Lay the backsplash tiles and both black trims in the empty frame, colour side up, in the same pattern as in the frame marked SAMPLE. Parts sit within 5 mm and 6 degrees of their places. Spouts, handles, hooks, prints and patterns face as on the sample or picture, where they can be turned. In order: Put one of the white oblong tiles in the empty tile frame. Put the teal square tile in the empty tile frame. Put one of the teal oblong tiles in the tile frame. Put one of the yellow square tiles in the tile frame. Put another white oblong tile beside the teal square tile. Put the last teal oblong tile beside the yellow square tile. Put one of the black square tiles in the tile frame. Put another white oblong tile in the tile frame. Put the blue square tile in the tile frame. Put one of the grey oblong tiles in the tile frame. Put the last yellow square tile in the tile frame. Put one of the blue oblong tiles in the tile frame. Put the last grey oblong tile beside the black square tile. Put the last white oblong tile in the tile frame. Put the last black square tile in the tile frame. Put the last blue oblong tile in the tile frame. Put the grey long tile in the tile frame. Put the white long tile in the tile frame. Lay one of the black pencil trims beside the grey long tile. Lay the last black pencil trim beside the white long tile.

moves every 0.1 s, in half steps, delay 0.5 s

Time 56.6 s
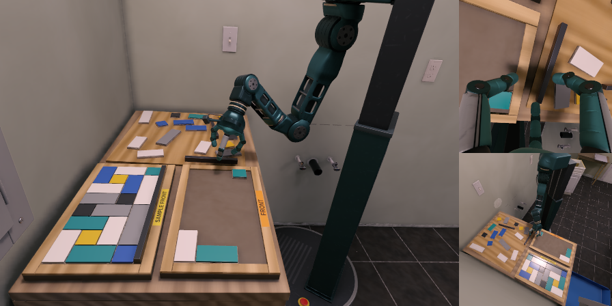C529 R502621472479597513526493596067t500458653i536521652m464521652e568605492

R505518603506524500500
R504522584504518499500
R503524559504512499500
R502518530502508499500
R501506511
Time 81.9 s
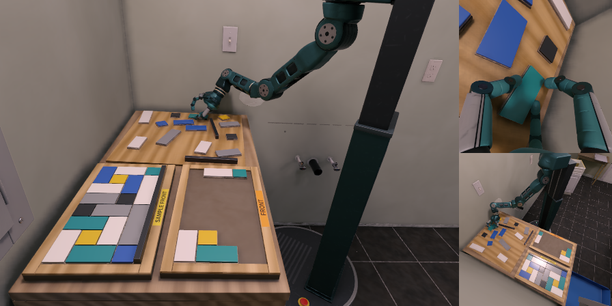C529 R467633588432569523495464593047t500465652i522513650m469518652e549583542

R502458461
R506462431500498500500
R507468407
R509478391500498500500
R509486384500498500500
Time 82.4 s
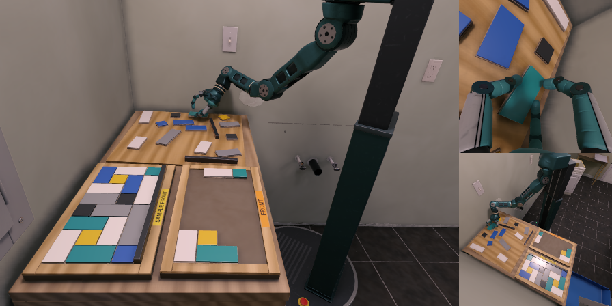C529 R467628588432570523495464593046t500465652i520512649m469518652e549584542

R509494384500496500500
R509498384
R511498385
R511498385500498500500
R511500385
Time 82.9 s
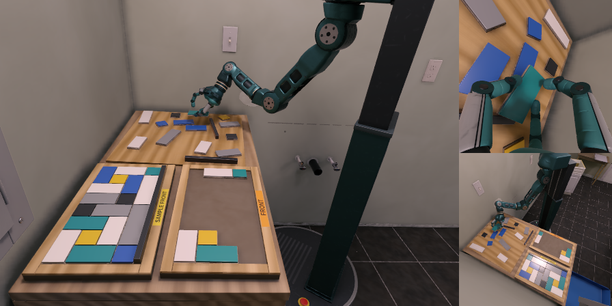C529 R469621567432570522494464593046t500465652i520512649m469518652e554593530

R509500384499496502500
R509500384
R511500385
R511500385498498499500
R509500382498496499500
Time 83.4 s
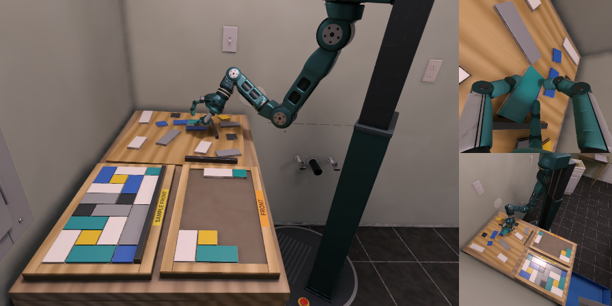C529 R472620537432570522492463593046t500465652i520512649m469518652e561601514

R509500384
R511500385500496500500
R511498385
R511498385
R511500385
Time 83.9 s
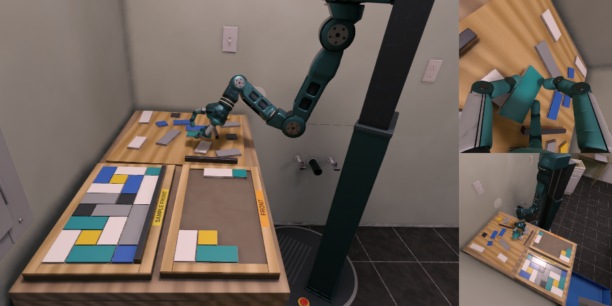C529 R475620510431570521491464593046t500465652i520512649m469518652e569605502

R509500384500496500500
R509500384
R509500384498496499500
R511500385
R511498385498496501500
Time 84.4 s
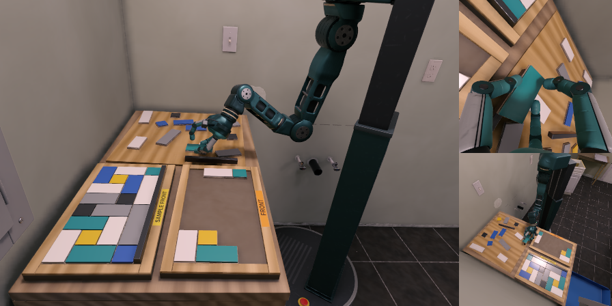C529 R478620477431570519489463592046t500465652i520512649m469518652e572606495

R511500385
R511500385
R511500385500498500500
R511502385500496500500
R511504385
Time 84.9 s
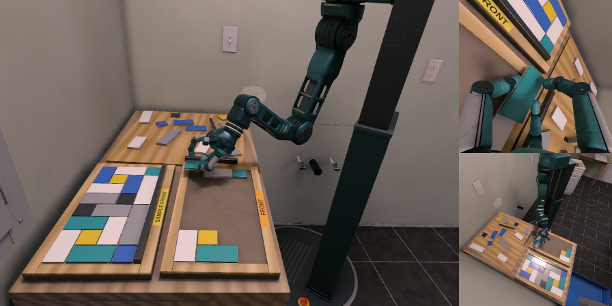C529 R481620448431570518487464592046t500465652i520512649m469518652e569605486

R511508385498496499500
R509512399
R507518421
R505516452
R503508480
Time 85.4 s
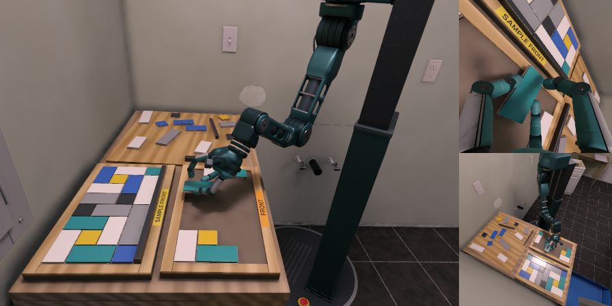C529 R484621418430569517485463592046t500465652i520512649m469518652e564600471

hold
hold
hold
hold
R498506499
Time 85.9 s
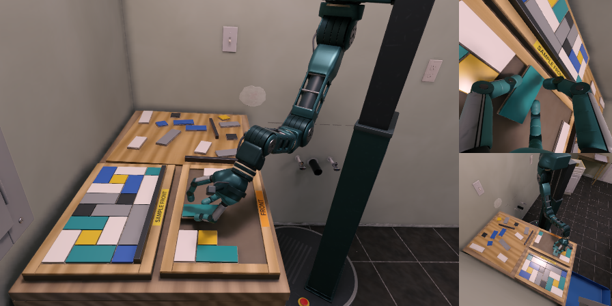C529 R486624397430570516484464592046t500465652i520512649m469518652e561593458

R497512497
R496518499502502501500
R498518499
R498516499
R498510499t500506498m507496498
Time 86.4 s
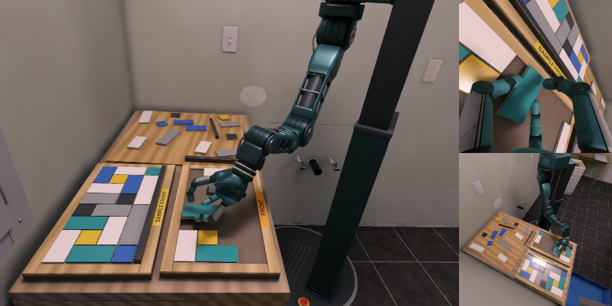C529 R486624398430570515484464592046t500465652i520512649m469518652e561593458

R498506501t500502499m503499499
Rt500499500i501500500m499500500
Rt500499500i501501500m499501500
R500500500t500498500i502501500m499501500
Rt500498500i503502500m498501500
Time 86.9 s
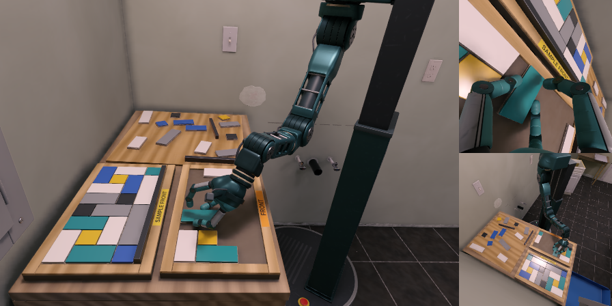C529 R486629397430569516485463592046t500465652i520512649m469518652e561593457

Rt500495500i507504501m496502500
Rt500495500i510506502
Rt500494500i510506502m498501500
Ri507504502m501500500
Rt500495501i504503501
R500500500
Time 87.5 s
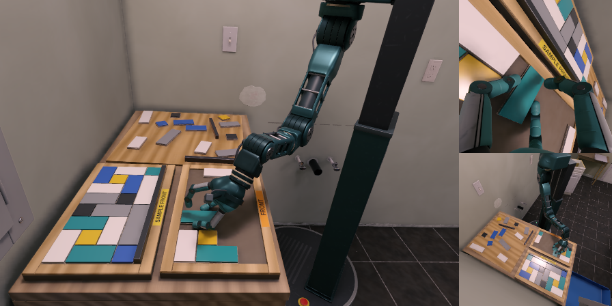C529 R485629397430569516485463592052t500462652i523513649m467519653e561593457

R500498500
Rt500496501
hold
hold
R491498502490500499500
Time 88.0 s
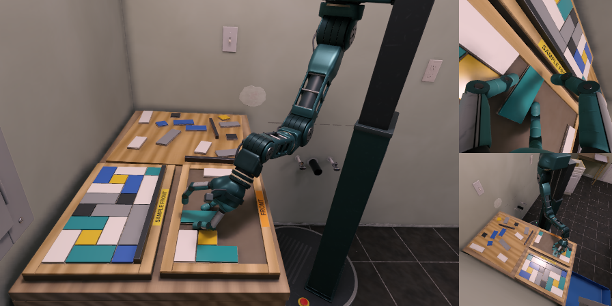C529 R485629397430569516485463592064t500459652i534519652m465520653e561593457

R487496503482500499500t500498501
R484494504475500499500t500501500
R492494500477500500500t500504500
R496496493485500500500t500504499
R500498479
R500498471
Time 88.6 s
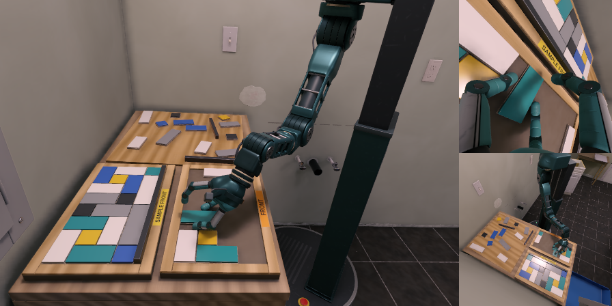C529 R485629397430570514485465593066t500456653i534520652m465520653e561593458

R502500471
R501502480
R499500487
R500500494
hold
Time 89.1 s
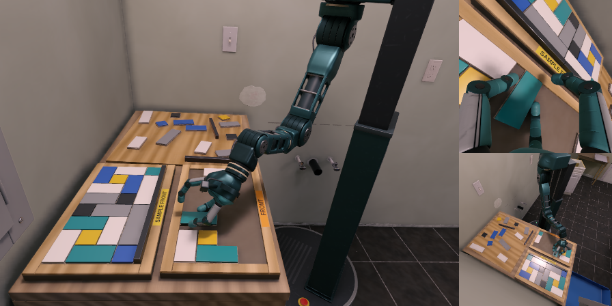C529 R483628396431572504485480597064t500459652i534520652m465520653e561595461

hold
hold
R499490504
R500480506
R500468506
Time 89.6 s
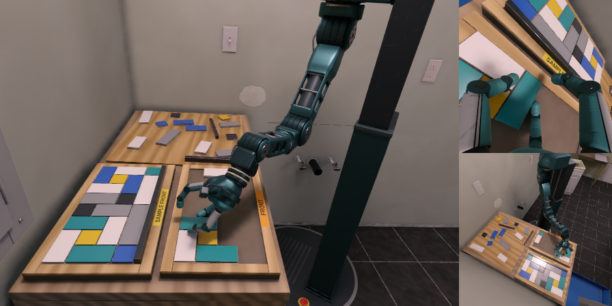C529 R483628391430572504485480597064t500459652i534520652m465520653e560592458

R501464511t500499500i502501501m498501500
R504466532497508497500
R510474561496514493500t500499500
R517484590496520491500
R523490606496524491500
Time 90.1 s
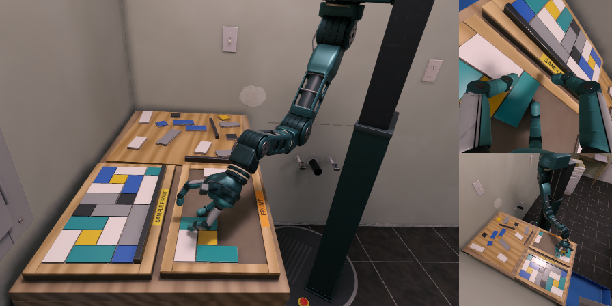C529 R483625391430572504484480597064t500459652i534520652m465520653e560592458

R524496617494528490500
R524498618494528490500
R522500618495528488500
R522500616495528488500
R522502616495530488500
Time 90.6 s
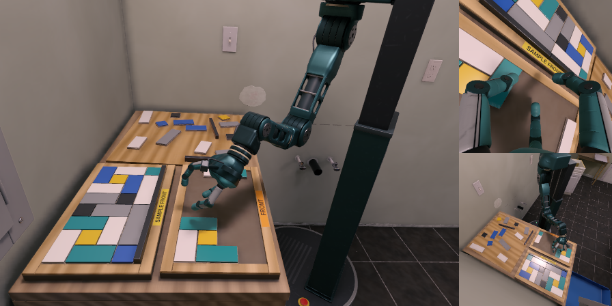C529 R486619405435575509493483598067t500458652i536521653m463521653e561596463

R522502616495528488500
R522502618495528488500
R524502618497528489500
R524504618497528489500
R522504616494528490500
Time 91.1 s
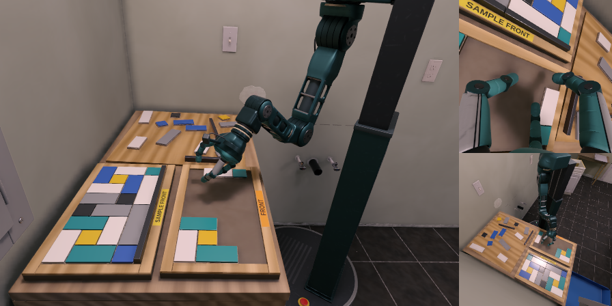C529 R491618433444581518513488598067t500458652i536521653m463521653e568603478

R522502616494528490500
R522502616495528488500
R522502618495528488500
R520504617497526489500
R522504618497526489500
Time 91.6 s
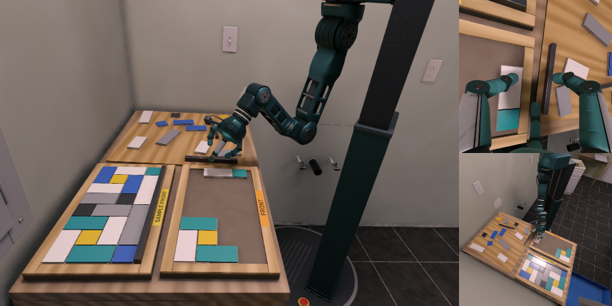C529 R497619466459588526537490592067t500458652i536521653m463521653e574606489

R522504616495526488500
R522504616494528490500
R522508616497528489500
R522514618497528489500
R521520612495526488500
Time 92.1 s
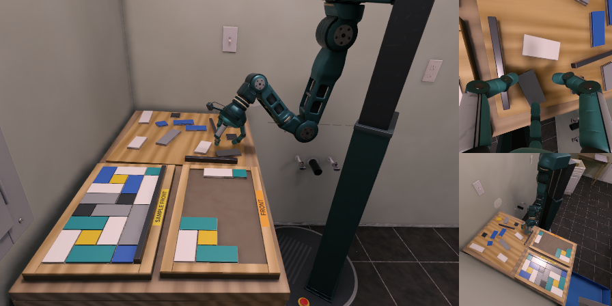C529 R503620496475592529557490581067t500458652i536521653m463521653e578607496

R517526590496520493500
R512528561499514496500
R506518531501508496500
hold
R500500500
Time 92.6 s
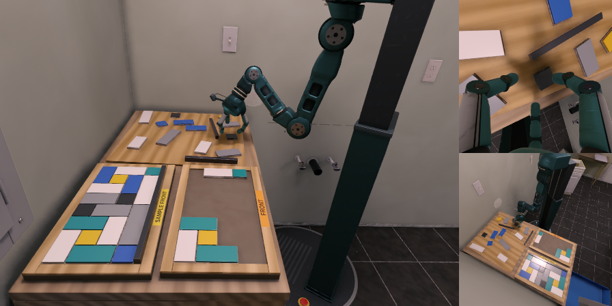C529 R509622526491596528574488566067t500458652i536521653m463521653e575607502

hold
R500502500
R498514499499500502500
R498528499
R500532500
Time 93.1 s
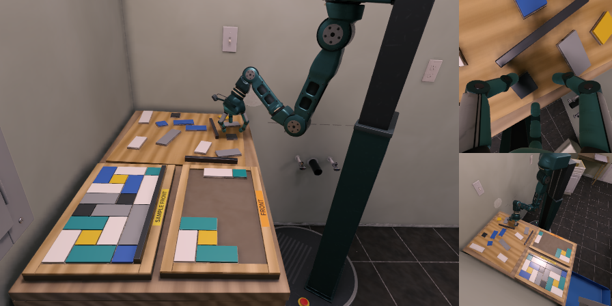C529 R511627537497596527579486559067t500458652i536521653m463521653e574606506

R500528500
R500520500
R501514498t500502500i497498500m503499500
R501506498t500508500i492496500m507496500
R499504496t500512500i489494500m510494500
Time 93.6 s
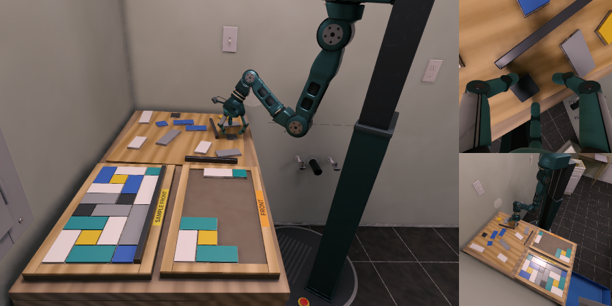C529 R511631537497596527579486559067t500458652i536521653m463521653e576606505

R499504496t500512500i495497500m510494500
Rt500499500i495497500m499500500
R501504498t500502499i497498499m504498499
Rt500506497i493496497m508496497
R501504498t500506498
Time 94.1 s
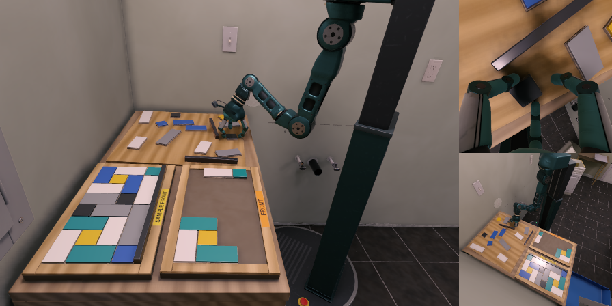C529 R511634537496596527579486559058t500463652i532518653m467519652e578607504

Rt500507498
R500502500t500506499
R500496500
R500488500
R500476500
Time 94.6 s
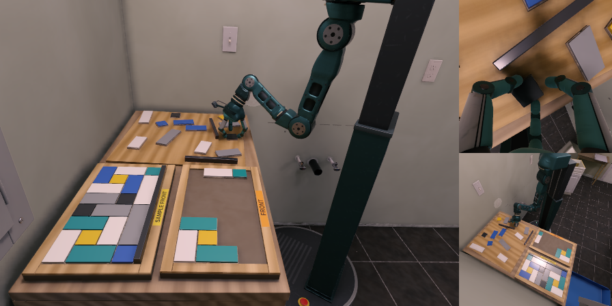C529 R511634537496596527579486559047t500466652i523513651m470518652e578607503

R499466496
R494460478502492501500
R487458451500484500500
R478462421500474500500
R474472399500468500500
R472484389500462500500
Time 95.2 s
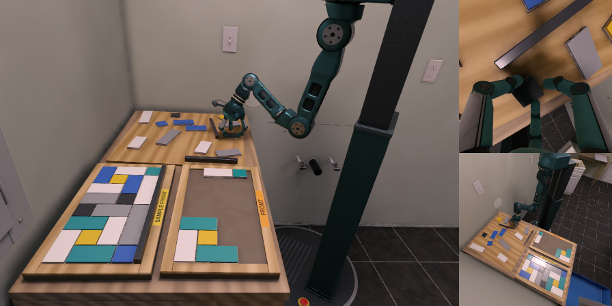C529 R511633536496596527579486559045t500466652i520512650m470518652e577607504

R471492386498462499500
R471498386498462499500
R471500386498462499500
R471500386500462500500
R469500386498462499500
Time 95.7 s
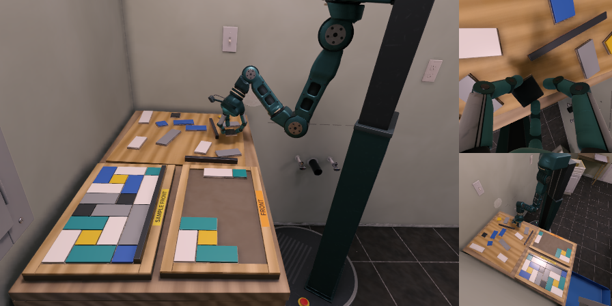C529 R507623522492596527569486571045t500466652i520512650m470518652e573606503

R469498386498462499500
R471500386498462499500
R471500386498462501500
R471500388498462501500
R469498388498462499500
